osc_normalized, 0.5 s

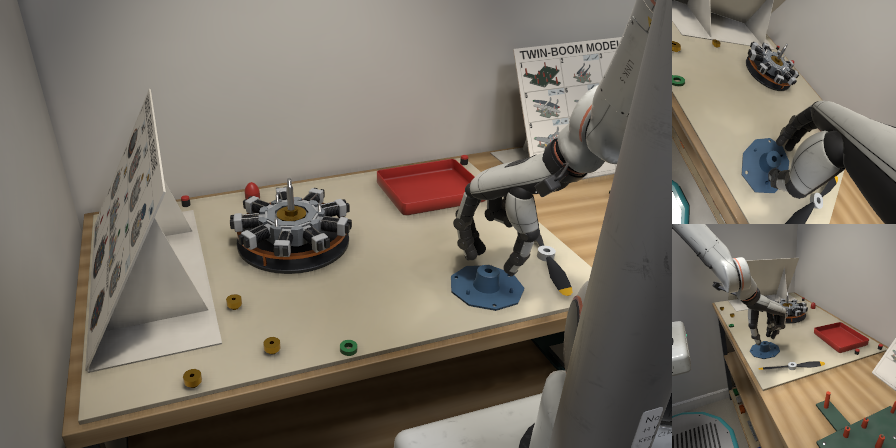R 459 -98 74, 0 -1 -100, 91 42 0, 46, tips 21 33 176, 33 100 178, 9 101 178, -14 57 94, -30 56 84. Base. Camera -248 370 628, 82 -24 -52, -29 -96 -2

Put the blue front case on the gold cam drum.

[-0.002, 0.016, -0.175, 0.000, 0.000, 0.000, 0.32, 0.000, 0.000, 0.000, 0.000, 0.000, 0.000, 0.000, 0.000, 0.000, 0.000, 0.000, 0.000, 0.000, 0.000, 0.000, 0.000, 0.000, 0.000]
